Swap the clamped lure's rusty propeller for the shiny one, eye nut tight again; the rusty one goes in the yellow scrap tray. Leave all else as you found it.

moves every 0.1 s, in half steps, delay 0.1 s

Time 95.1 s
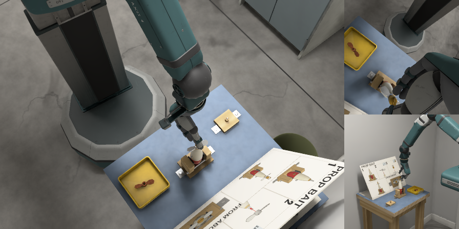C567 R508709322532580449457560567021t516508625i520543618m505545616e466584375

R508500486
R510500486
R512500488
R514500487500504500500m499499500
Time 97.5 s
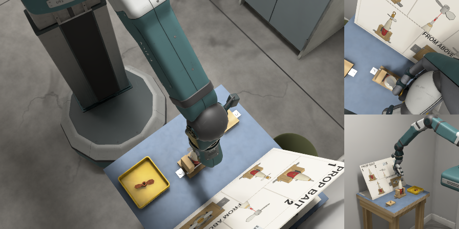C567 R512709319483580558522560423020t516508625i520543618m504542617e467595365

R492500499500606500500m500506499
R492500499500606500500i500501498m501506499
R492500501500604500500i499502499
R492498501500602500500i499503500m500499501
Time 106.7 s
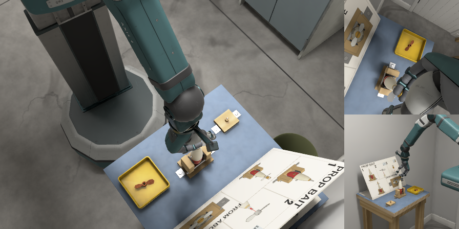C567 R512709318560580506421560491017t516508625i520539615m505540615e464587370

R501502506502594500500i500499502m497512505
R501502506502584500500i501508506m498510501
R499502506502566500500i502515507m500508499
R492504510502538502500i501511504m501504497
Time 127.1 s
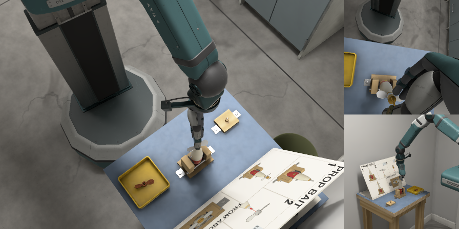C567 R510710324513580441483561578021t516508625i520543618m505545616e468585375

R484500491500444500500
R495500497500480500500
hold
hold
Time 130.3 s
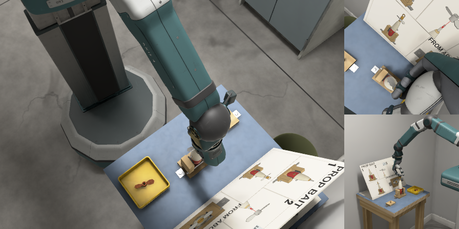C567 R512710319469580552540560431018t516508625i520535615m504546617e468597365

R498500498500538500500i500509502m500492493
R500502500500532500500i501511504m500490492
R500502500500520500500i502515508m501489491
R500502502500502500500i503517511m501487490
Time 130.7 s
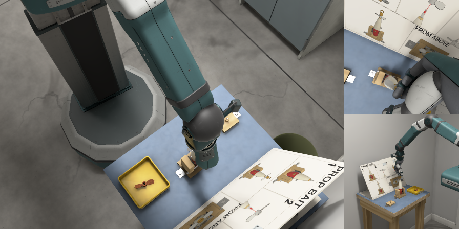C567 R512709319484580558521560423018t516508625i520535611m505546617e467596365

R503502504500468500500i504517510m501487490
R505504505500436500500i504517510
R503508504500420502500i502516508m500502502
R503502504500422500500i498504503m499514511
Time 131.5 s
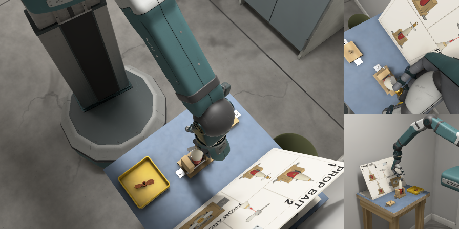C567 R513708320455580539561560447023t516508625i521552624m505539612e470598366

R504510489i499482490m500517511
R510508486500498500500i499482490m499517512
R514506479i500482489m498516512
R518502474i500485491m498516512
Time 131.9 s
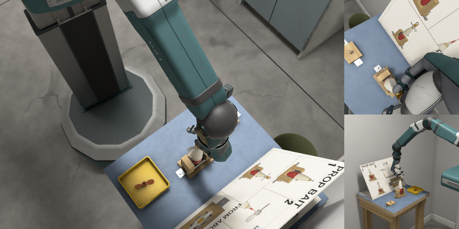C567 R514710319454579540560561448018t516508625i520546621m505535607e471601365

R514498477i500489493m497516512
Ri500495496m497516511
R500500498i500505501m500503503
Ri501507503m502496498
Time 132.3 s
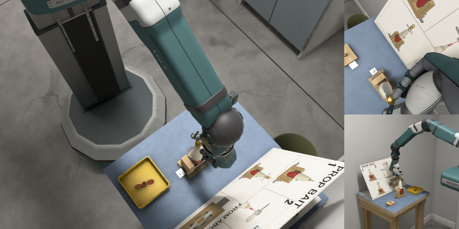C567 R516710315454580539561560448021t516508625i519536615m503552620e471603364

Ri501506503m502493496
Rm501494496
R502500498i500502501
hold
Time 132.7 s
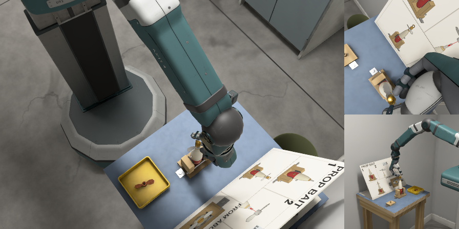C567 R516710316454580539561560448021t516508625i521542618m505545616e471603364

hold
hold
hold
R500478500
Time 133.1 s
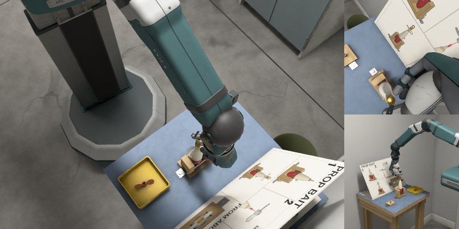C567 R516710316454580539561560448021t516508625i520543618m505545616e472603365

R500456500
R500448500
R498452500
R500470500
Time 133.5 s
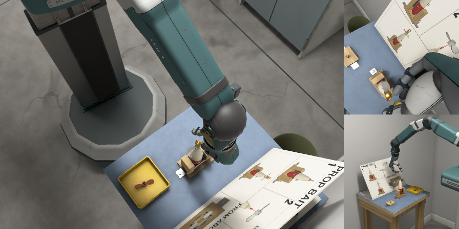C567 R516700316455580539561560448021t516508625i520543618m505545616e470597367

hold
hold
hold
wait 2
R498498500
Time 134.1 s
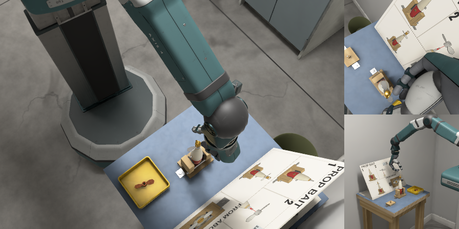C567 R516698316454580539561560448021t516508625i520543618m505545616e470597367

hold
hold
hold
R493492507490502492500t500506500i496534508m501494474
R485480517478504480500t500494500i498545508m501498459
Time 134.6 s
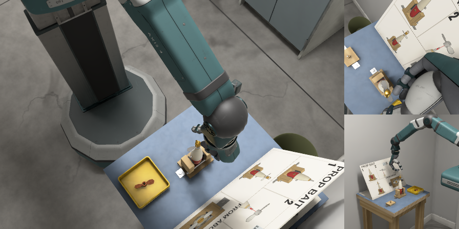C567 R516698316455581538561559447021t516508625i520544619m505544614e468594368

R473464529464508468500t500484500i497552503
R462454537451510456500t500482499i497534498
R457450544446510449500t500485498m500502497
R454454549446510447500m500501499
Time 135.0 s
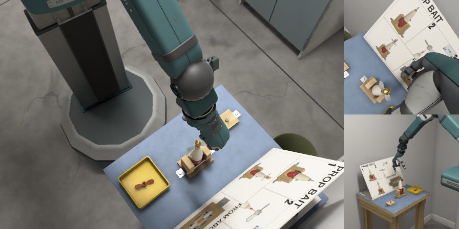C567 R511691321481597513569522431065t515494624i516603625m506543575e455570383

R454458549448510449500
R458464546450508450500
R466474537460506460500
R476484525475504472500
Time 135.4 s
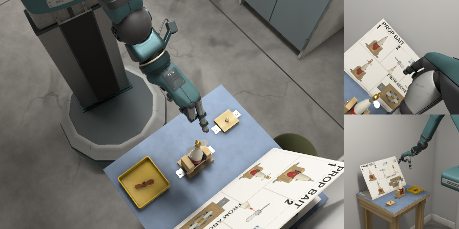C567 R503681330518595475562469428072t515488623i516606624m506544574e446562393

R488494512487502484500
R496500503
R500502498500500500500
hold
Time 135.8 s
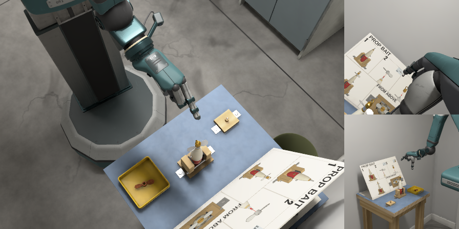C567 R501679332527590467557457430072t515488623i516606624m506544574e447562392

hold
hold
hold
hold
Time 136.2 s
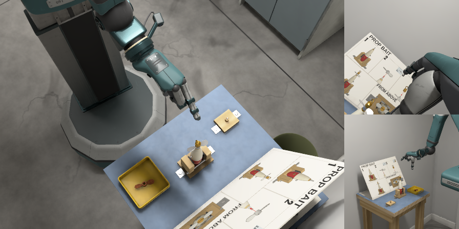C567 R501680332527590467558457430072t515488623i516606624m506544574e447562392

hold
hold
hold
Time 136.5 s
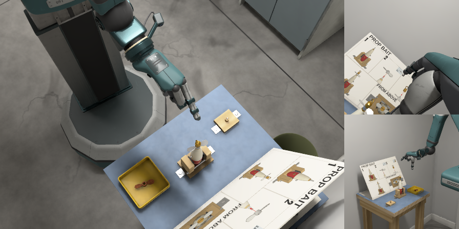C567 R501680332527590467558457430072t515488623i516606624m506544574e447562392

hold
hold
hold
hold
hold
hold
hold
hold
hold
hold
hold
hold
hold
hold
hold
hold
hold
hold
hold
hold
hold
hold
hold
hold
hold
hold
hold
hold
hold
hold
hold
hold
hold
R500500500
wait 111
done
